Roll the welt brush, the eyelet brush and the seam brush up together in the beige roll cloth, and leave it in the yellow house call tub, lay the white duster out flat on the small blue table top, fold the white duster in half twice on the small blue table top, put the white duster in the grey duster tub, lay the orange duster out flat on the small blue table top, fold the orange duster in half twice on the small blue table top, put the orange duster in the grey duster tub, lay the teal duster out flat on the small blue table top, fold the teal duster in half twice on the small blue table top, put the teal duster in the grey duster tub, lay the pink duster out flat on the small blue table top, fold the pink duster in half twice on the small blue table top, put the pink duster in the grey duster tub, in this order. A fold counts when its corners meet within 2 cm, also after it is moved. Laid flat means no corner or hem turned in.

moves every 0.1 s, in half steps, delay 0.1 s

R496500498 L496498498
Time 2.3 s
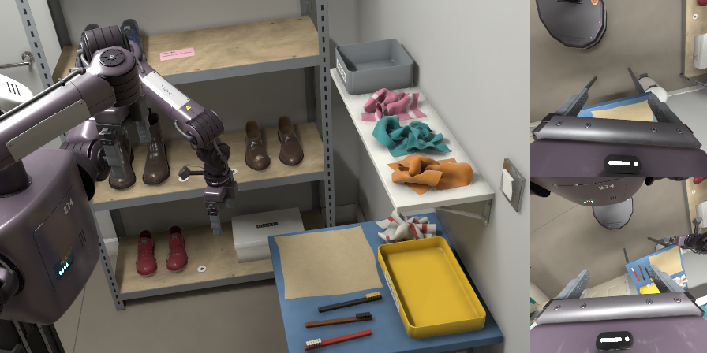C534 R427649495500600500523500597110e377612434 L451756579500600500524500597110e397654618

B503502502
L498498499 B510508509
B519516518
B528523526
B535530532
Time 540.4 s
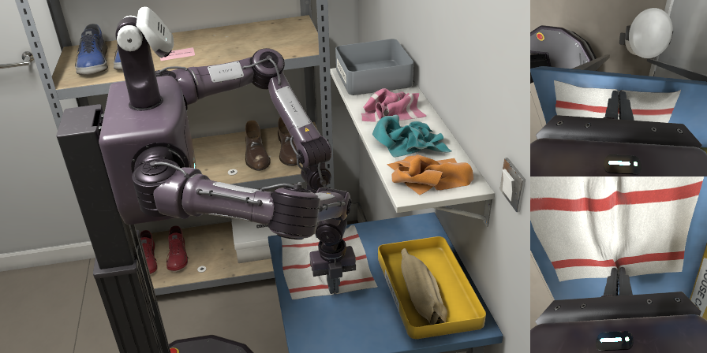C534 R520798548500600500599500512002e498685492 L515798606500600500599500512002e485684658

R498474500 L496474500
R498464500 L494466499
R496458500 L494460499
R496454502 L494454499
R494446501 L492446499
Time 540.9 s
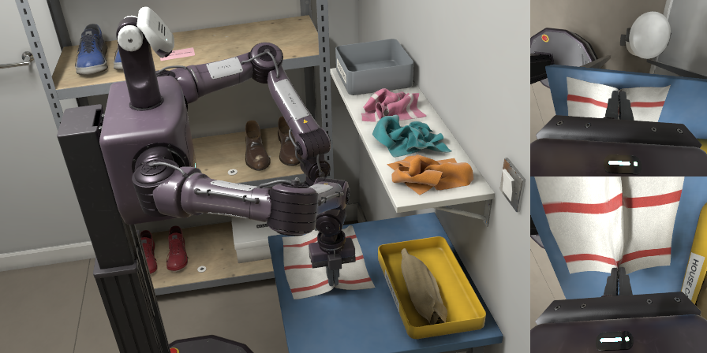C534 R520788548500600500599500512002e497680490 L514788606500600500599500512002e484679660

R494438499 L492438501e493460507
R492432499 L490432501
R490432499 L490432499
R490438499 L490438499
R494446501 L490446499
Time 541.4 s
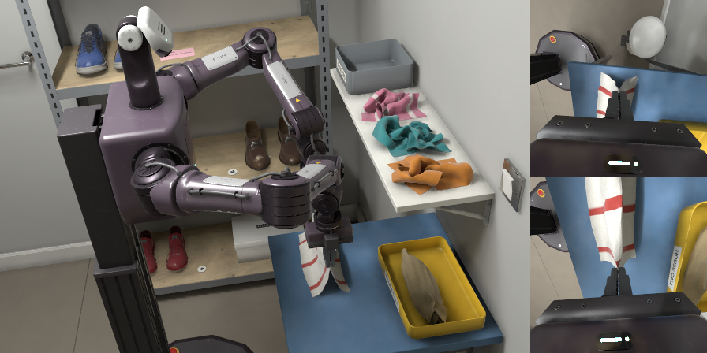C534 R518771548500600500599500512002e493671485 L512771606500600500599500512002e481669664

R494460501 L494458499
R496472502 L496472502
R498486500
R498496500 L498496500
hold
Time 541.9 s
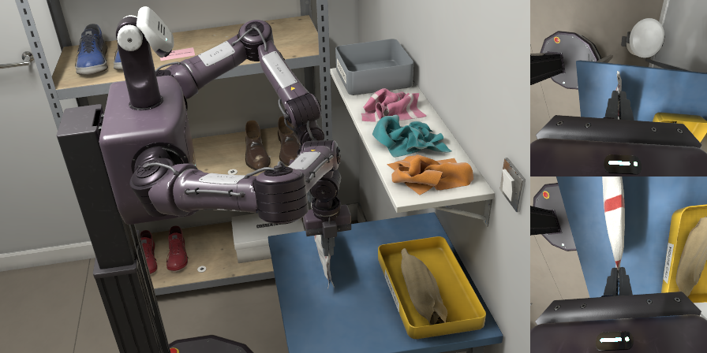C534 R518764548500600500599500512002e492668484 L511764606499600500599501512002e479665665

hold
hold
hold
hold
hold
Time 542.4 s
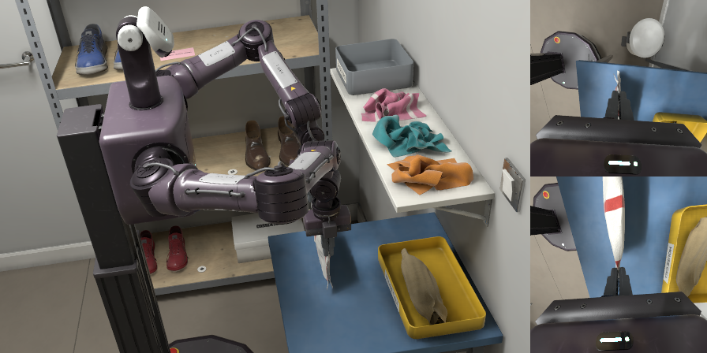C534 R518764548500600500599500512002e492668484 L511764606499600500599501512002e479665665

hold
hold
hold
hold
hold
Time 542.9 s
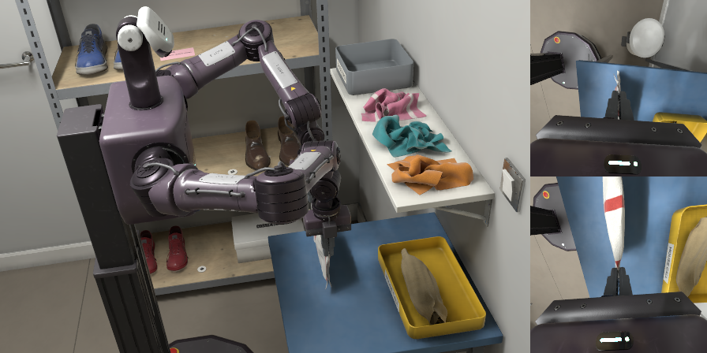C534 R518765548500600500599500512002e492668484 L511764606499600500599501512002e479665665

hold
hold
hold
hold
R496498500 L496498502
R486498500500504500500 L492498503500504500500
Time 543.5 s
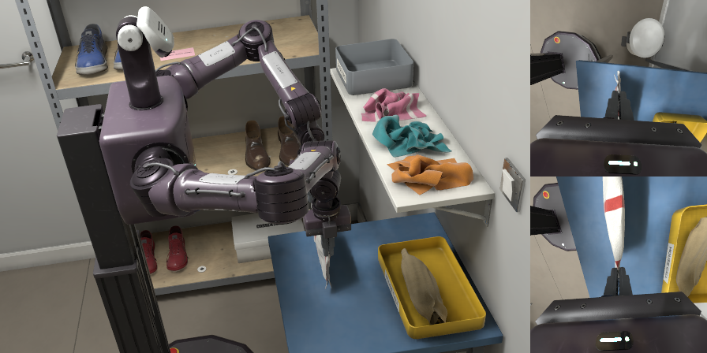C534 R518765548500600500599500512002e492668484 L511764606499600500599501512002e479665665

R472496501500508502500 L484498502500506502500
R455496503500510504500 L473496505500510504500
R439496503501514506500e495496493 L467494506500514504500
R431494504501516508500e495492495 L463494506500516504500
R429494504501518510500e494486497 L463496504500518504500
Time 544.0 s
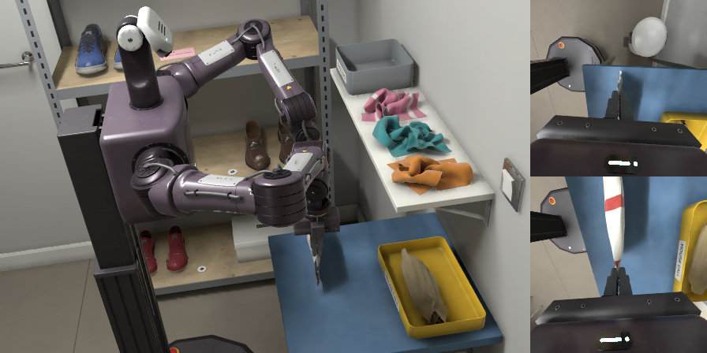C534 R507764548496600500600504502002e491667482 L505764607497600500600503503002e478665667

R431498502501518510500e495490495 L466498502499518506500
R433500502501518512500 L468498500499518506500
R431502504500518514500 L468500500500518504500
R429502504500518514500 L468502498502518504500e500492498
R437504503503516510500 L472504499502518504500
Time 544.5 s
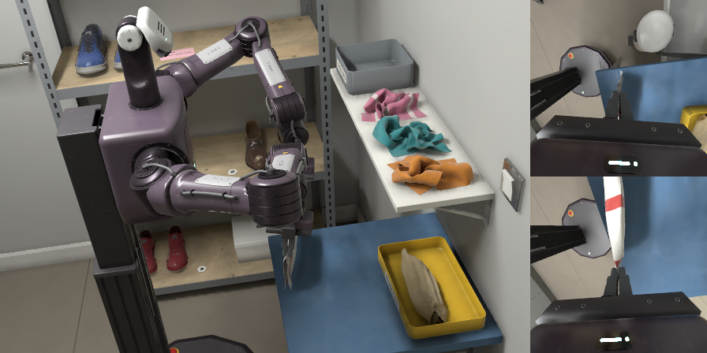C534 R488764549485599502598515485002e489668480 L497764607493600501599507486002e477663668

R453506503503514508500 L478506499502514504500
R480514500501508506500 L492514497501508506500
R504522496 L508522497501504506500
R525532495 L527532495501500506500
R537540492 L537540492
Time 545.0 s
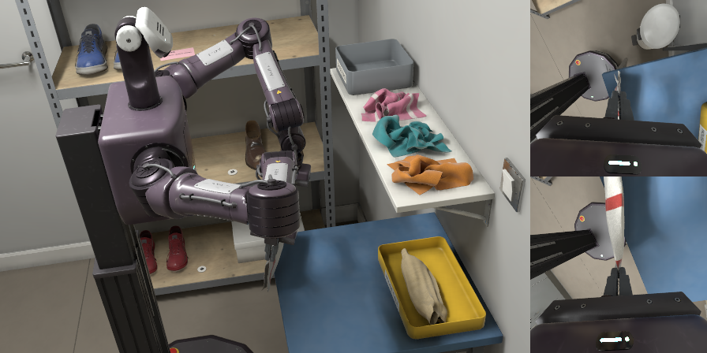C534 R482768549480598505595520478002e489672478 L495768606488599503596513477002e480666664

R539540491 L537540490
R533538490 L533538490
R531536492 L533536492
R533536492 L533536492
R535534492 L533536492
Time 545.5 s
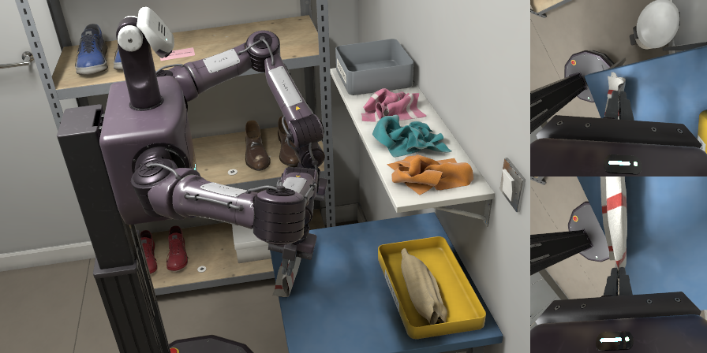C534 R492779546480598505595521478002e491677480 L506779603487599503596514478002e485673656

R537534492 L535536492
R537534492 L537534492498500498500e512520467
R539534491500502498500 L539532491497500494500
R541532491498502496500 L541532491497500490500
R541528491499500494500 L541530491497500490500
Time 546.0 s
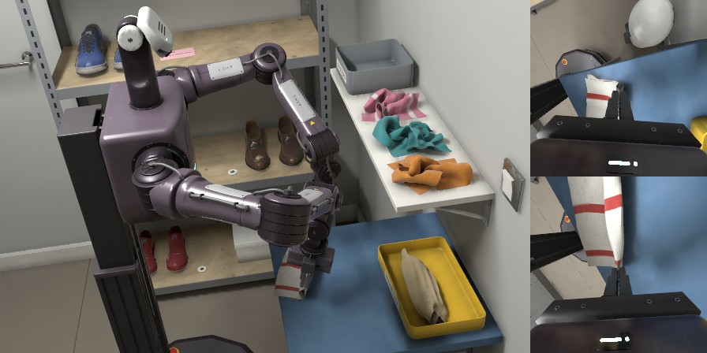C534 R504789544481598505595520477002e493681483 L517789601489599502597511478002e487679649

R539522493 L539524491497502490500
R535520492498500496500 L535518492499500490500
R533516492499500494500 L533516492499500492500
R533512492499500494500 L531514494499500494500
R527510495 L525510495499500494500
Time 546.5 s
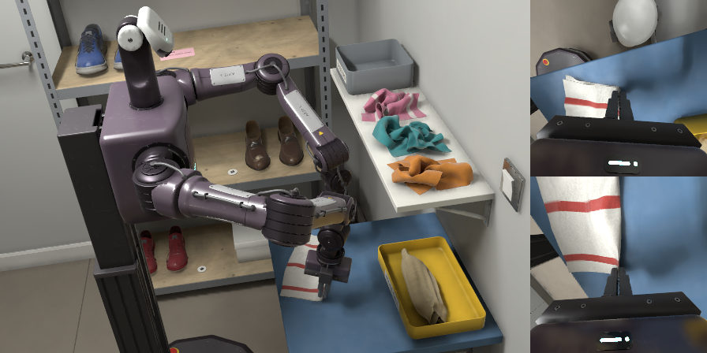C534 R514796541485599504596515477002e495683486 L528795598497600501597503477002e489684644

R516506498498500498500 L517506496
R506502499 L506502499498500498500
hold
L498498502
hold
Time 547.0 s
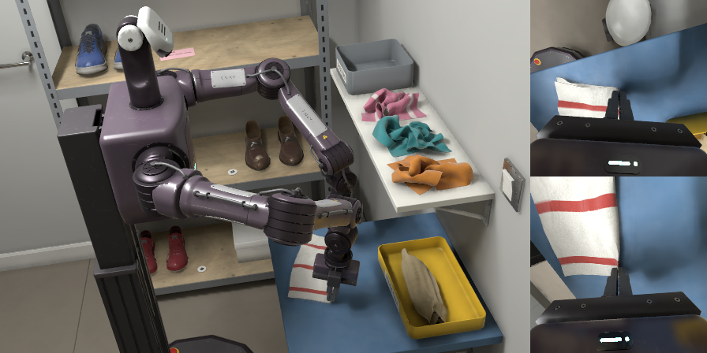C534 R518797540487599503596514477002e495684487 L531797597500600500597500477002e489685643

R498498502500500500510 L498500502500500500510
R500498502500500500504 L500500502500500500504
R500498500500502500506 L500500502500500498506
R502498500 L502498500
R502498500 L502498500500500500507
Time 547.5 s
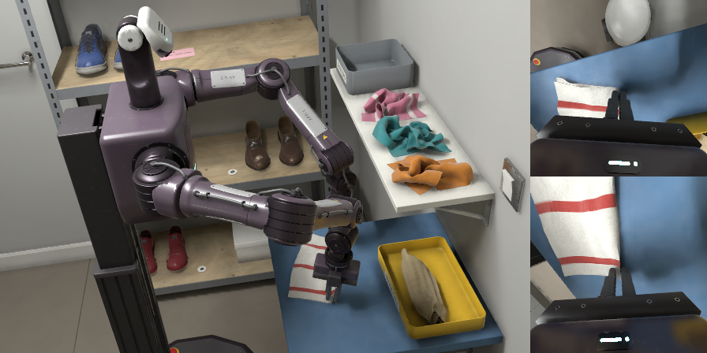C534 R518797540486599503596514477012e495684487 L532797597500600500597500477003e489685642

R502498500 L504498500
R504498500500500500506 L504500500500502500509
R504498500 L504498500
R502496500 L502498500
R502494500500500498500 L500496500500500498500
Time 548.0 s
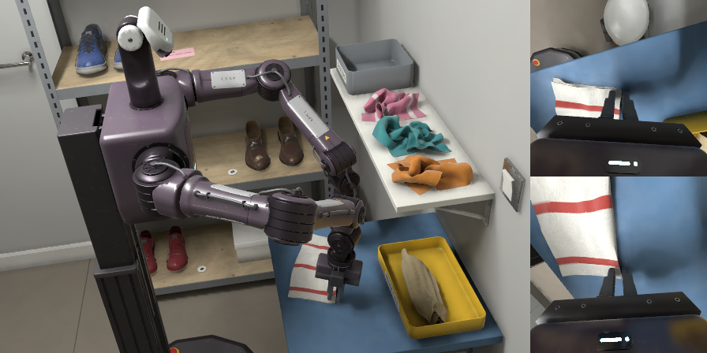C534 R520797540486599503596514477012e496684487 L534797597500600500597500477012e489685641

R502490500500500496503 L498492500498500496503
R500478500499500494500 L500478500497500494500
R500468500497500492500 L502466502497500490500
R500468502497500492500 L502466502497500490500
R498474502499500494500 L498474502499500492500e497480508
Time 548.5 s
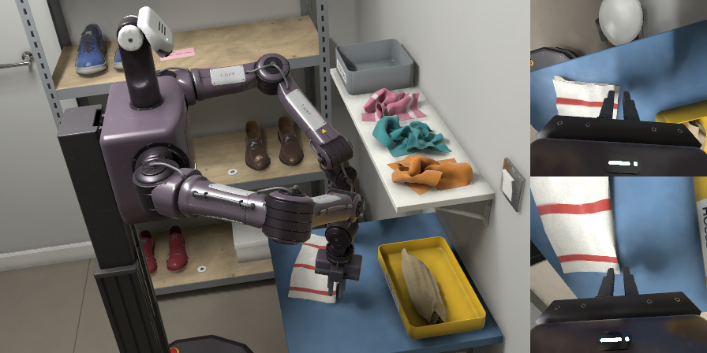C534 R521791540492600502597508477015e494681485 L534791597507600498597493477015e488681646

R500484500 L500484500
hold
hold
hold
hold
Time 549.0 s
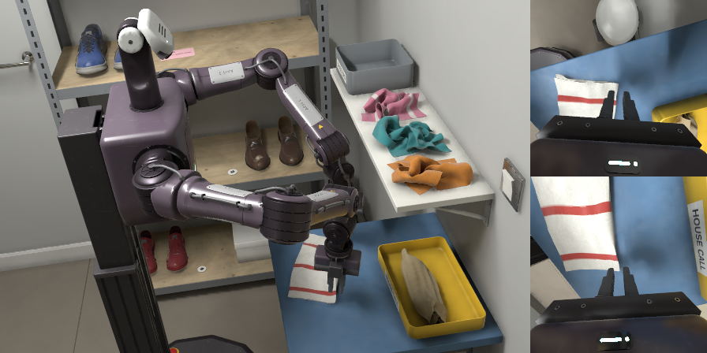C534 R521789540493600502597507477015e494680484 L534789597509600498597491477015e488679646

hold
R496498502 L496500504
L495500505
hold
R498498502
hold
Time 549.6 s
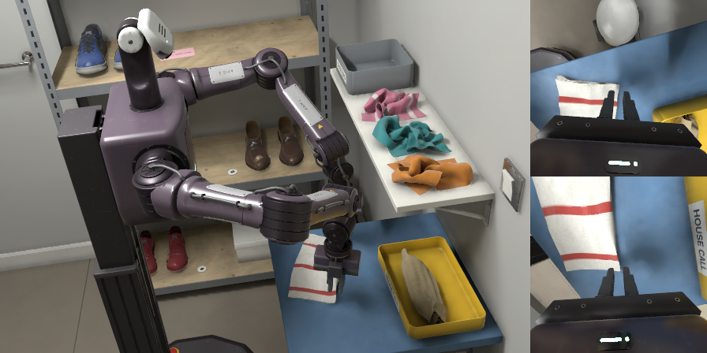C534 R521789540493600502597507477015e494680484 L534789597509600498597491477015e488679647

hold
R500498502500504500504 L492496499498496500504
R504496504500508500507 L484496498498490500507
R507494507500514500500 L474494499498484502500
R511492509500520500510 L464492496496480504507
R513490512500526500500 L457490493496474504500
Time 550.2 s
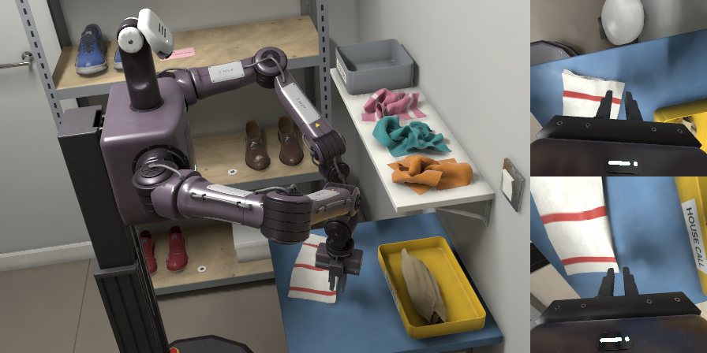C534 R523788541493600503594507467025e494681484 L529788596508600497599492488024e487679650

R514488514498530500500 L450488494496468504503
R516488514498534500500 L448488494494466503500
R518488514500536500505 L447488492494466503503
R516488514500534500500 L449490492493464505500e494502519
R514490514500534498503 L451490492495464505503e494506519
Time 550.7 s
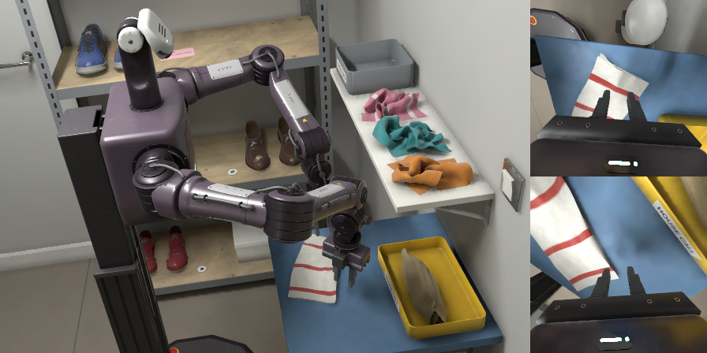C534 R528785545494600504579507439030e495681487 L516785594505600494598496521030e485681657

R512492516500536498500 L453492490496464504500e494510517
R510492515500536500503 L457492491494464503503
R506492517500534500500 L465492492494466501500
R502496516500534500500 L468496494496468502500
R498498518498534500500 L475500491496468500500
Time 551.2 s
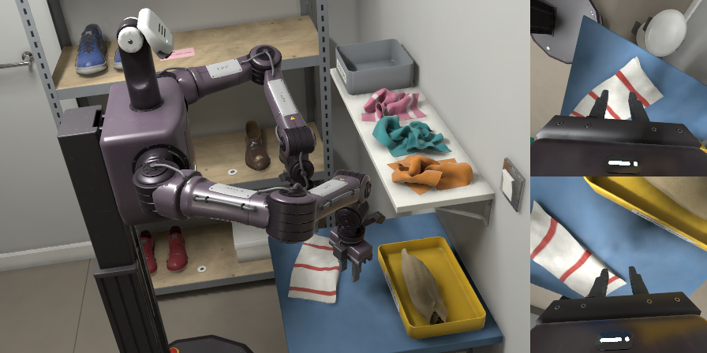C534 R531784549496600506554507416036e496684488 L505784592506599491586500552036e483684662

R495500522498534502504 L480502485496466500504
R491504523498534502500 L484502482498466500500
R489504525498536502500 L486504478498466498500
R487506527498536504500 L487504474496466496500e508510481
R489504529496536504505e510508531 L487506472496466496505
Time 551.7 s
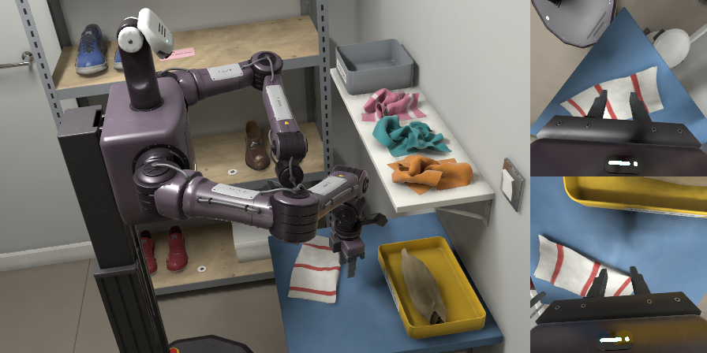C534 R529785556496600505522506403040e498688493 L501785586511599490564500577040e484688660

R486504531496536504500 L489506471498466498500
R486506533496536504500 L489506471498466498500
R485510528496534504500 L489508471498468496500
R489506529498532504504 L491506471498470496504
R487506525498528504500e508504531 L493506473498474498500
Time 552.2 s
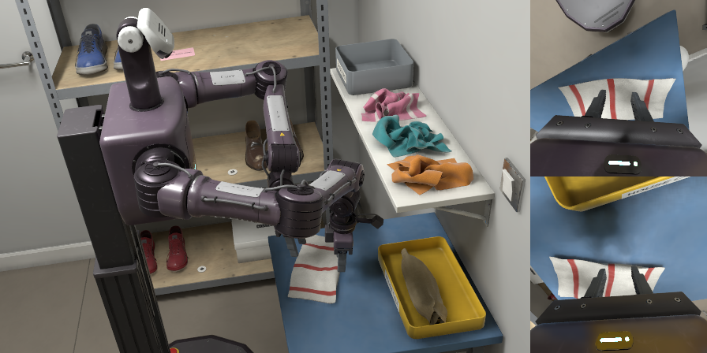C534 R526787564493600503488502401049e500691500 L499787578516598493537500593049e487692650

R487504523498522504503e510492533 L494506479498478498500
R492502515498516502500 L496502485498486498500
R495502509498510500500 L497500492500492498500
R495500505 L496500496500496498500
R496498502500502500500 L496500500500498500503
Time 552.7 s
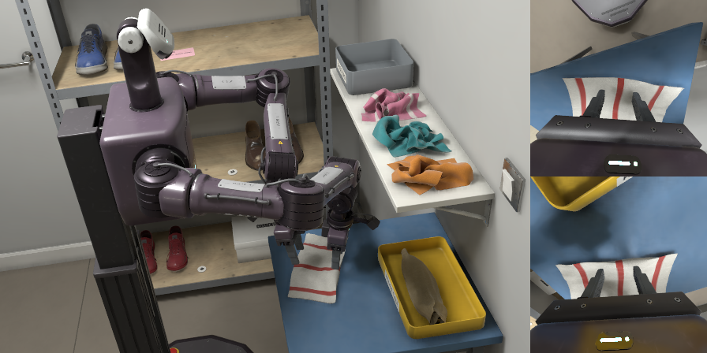C534 R524789567492600502475500403052e501690505 L498788574519598495525500597049e487694646

hold
hold
hold
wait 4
R498500500 L500498500
hold
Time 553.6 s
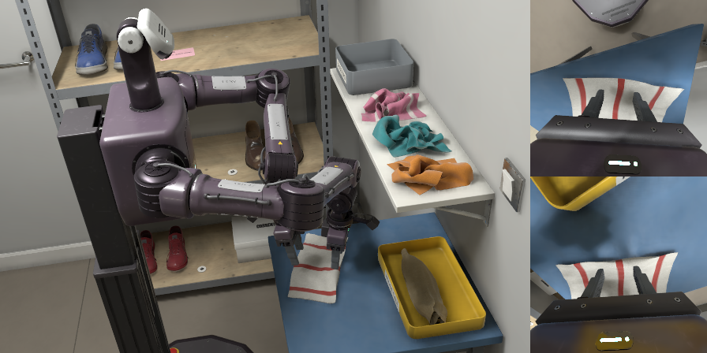C534 R524788567492600502475500403052e501690504 L498788574518598495525500597052e487694646

hold
R498498500
hold
R498498502 L498500500
R497504506 L499506506500502500500
R495512509500502500500 L499514512500504500500
R493518511500504500500 L500520514502504502500
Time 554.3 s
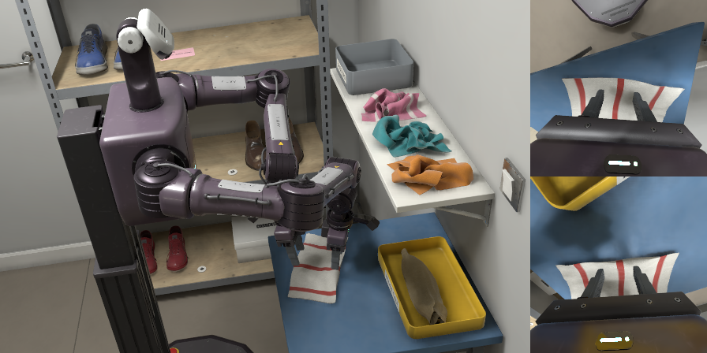C534 R524790568492600502474500403052e501691505 L499790575518598495526500597052e487695647

R495520511500504500500 L500522514502504502500
R497522506 L499522508
R498522502 L500520502500500502500
R498516500 L498516500
R498512502 L498512500502500502500
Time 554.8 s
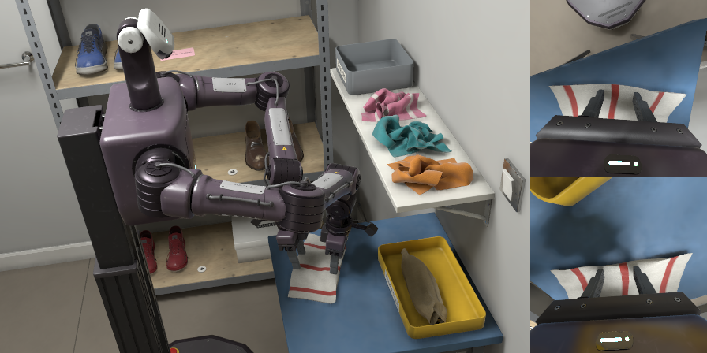C534 R524796570492600502472500404052e501694508 L499796577516599495528500596052e486698647

hold
L498500500
hold
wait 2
R498502500 L498500502498502500500
L498502502
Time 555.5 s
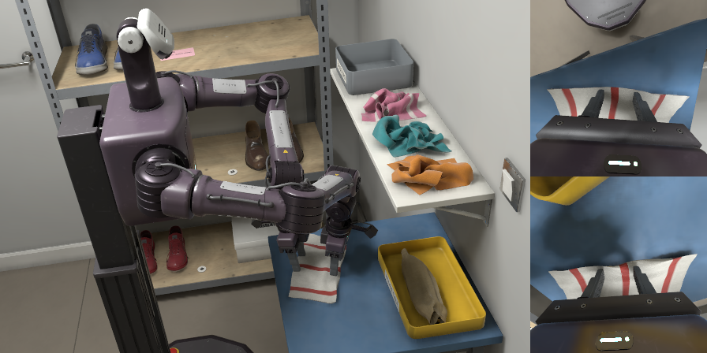C534 R523797570492600502472500404052e501695508 L499797576515599496528500596052e486699647

R496502500500502500500
R498502500 L500500502
R498502500500500500500
R498502500500500500490 L498502500500500500490
R498500500500500500490 L498502500500500500490
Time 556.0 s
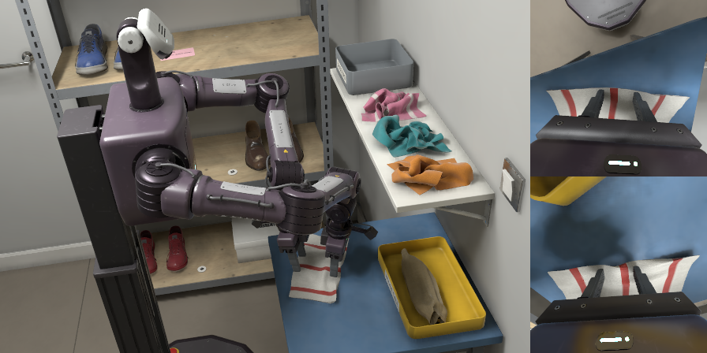C534 R523798570491600503472500404052e501696508 L499797577515599495528500596052e486699647

R498502500500500500490 L498500500500500500490
L498500500
L498502500
R498502500
R498504500500500500494 L498502502500500500494
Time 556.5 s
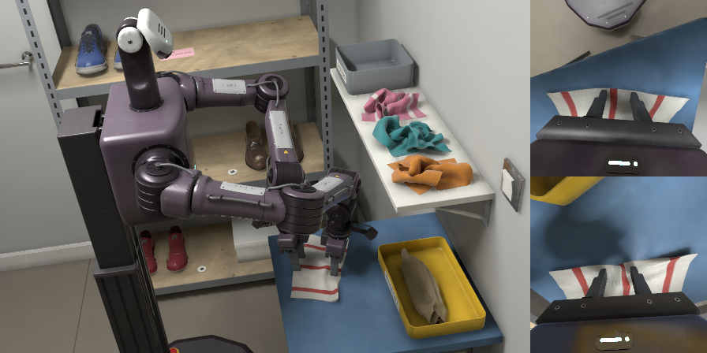C534 R523798570491600503472500404042e501696508 L499798577515599495528500596042e486699647

hold
hold
L500502500
hold
R496502500
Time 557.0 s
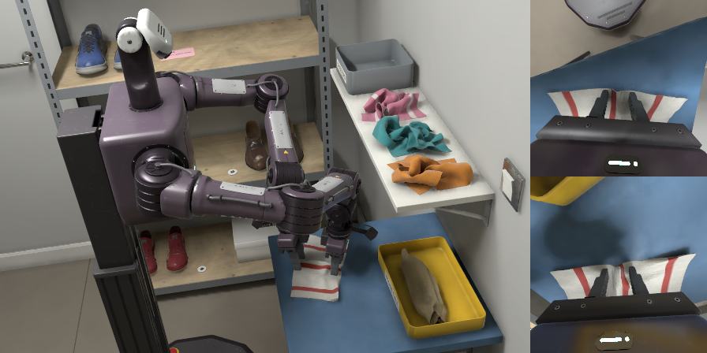C534 R523798570491600503471500404037e501696508 L499798577515599495528500596037e486699647

R496502500500500500493 L498502500500500500494
hold
R496504500
R496504500500500500504
hold
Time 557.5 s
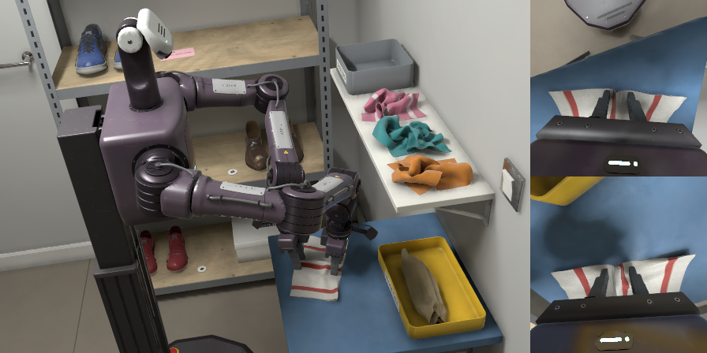C534 R523798570492600502471500404035e501696508 L499798577515599495529500596031e486699647

R498502500
R498502500500500500494 L498504502500500500493
R498504500
L498502500
L498502500500500500504
L498502502500500500510
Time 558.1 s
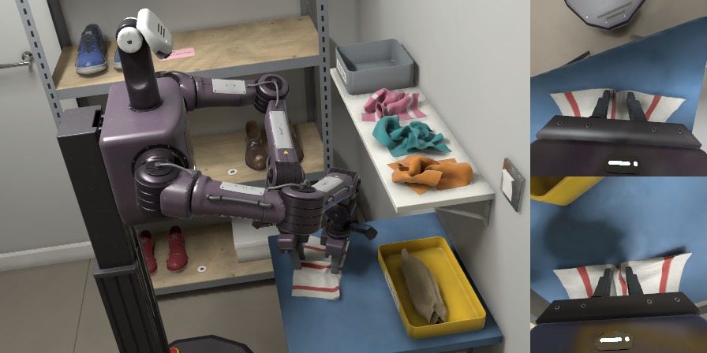C534 R523798570492600502471500404025e501696508 L499798577515599496529500596024e486699647

hold
R498502500500500500494 L498504502500500500495
hold
hold
R496504500 L498502502
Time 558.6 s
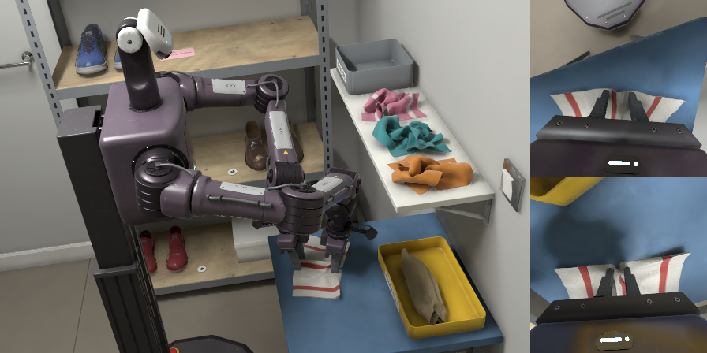C534 R523798570492600502471500404019e501696508 L499798577515599496529500596028e486699647

hold
hold
R498504500500498500493 L498504500498500500493
hold
L498502502
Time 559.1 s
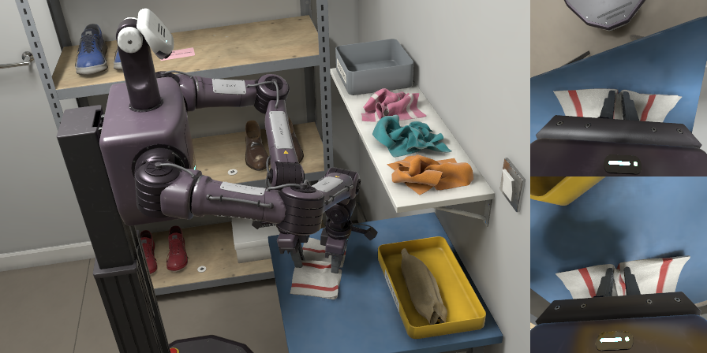C534 R523798570492600502472500404019e501696508 L499798577515599495529500596012e486699647

R498502500500500500504
hold
R496504500 L498504500
R496504500500500500493 L498504500500498500494
R498504500500500502493 L498502500500498500494
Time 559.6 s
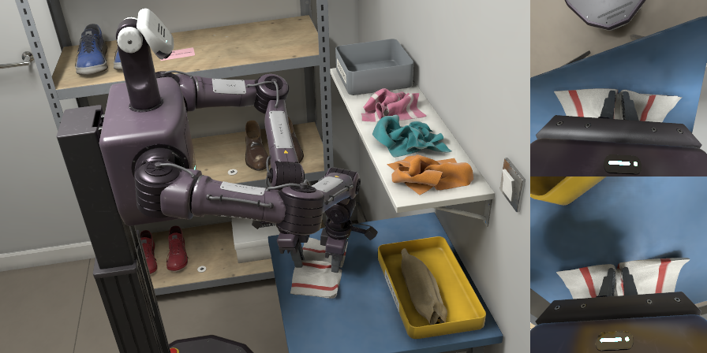C534 R523798570492600502472500404013e501696508 L499798577515599495528500596012e486699647

R498504500500500502493 L498502500500500500494
hold
R496504500 L498504500500500502495
hold
L498504500500500500500
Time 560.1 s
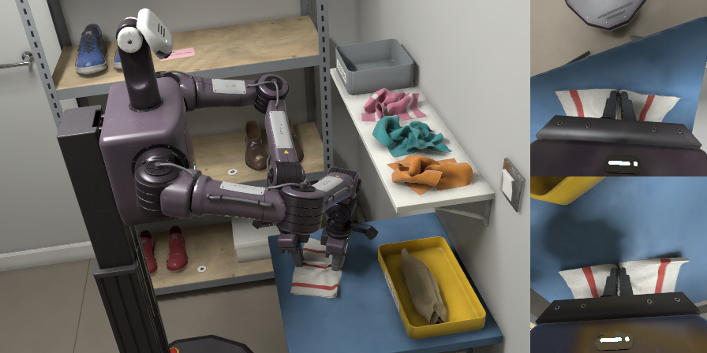C534 R523798570491600502472500404004e501696509 L499798577515599495528500596008e486699647

L498502500
hold
L498504500
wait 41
R496506498
hold
R496504498
hold
hold
R496498498 L498498500
R496492498 L496490500
R498482500500500500495 L496482502
R498472500 L496474502
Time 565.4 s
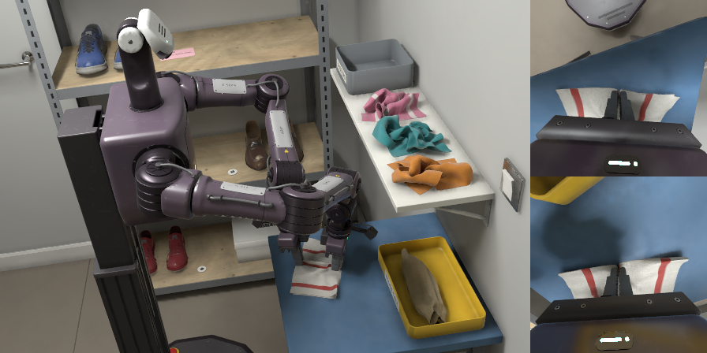C534 R523796569491600502472500404003e501695508 L499796577515599495528500596004e486699648

R498468500 L496470502
R498470500500500498500 L496470502
R500478500 L496478500
R500486500 L498486502
R500492500 L498492502
